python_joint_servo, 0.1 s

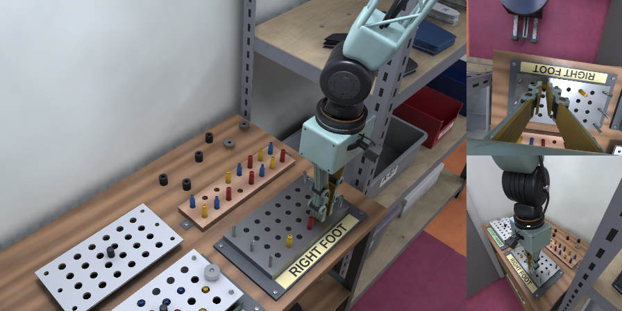R joints -35 47 112 0 21 23, 618 410 914, 0 0 -100, -20 98 0, 10. Torso joints 238. Base. Camera 153 950 1688, 61 -41 -68, -54 -84 1
arm.servo_j([-0.610, 0.824, 1.951, -0.005, 0.369, 0.409])
arm.gripper.move(0.010)
torso.move(0.238)
base.move(0.000, 0.000, 0.000)

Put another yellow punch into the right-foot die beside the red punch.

arm.servo_j([-0.610, 0.829, 1.953, -0.004, 0.361, 0.409])
arm.gripper.move(0.008)
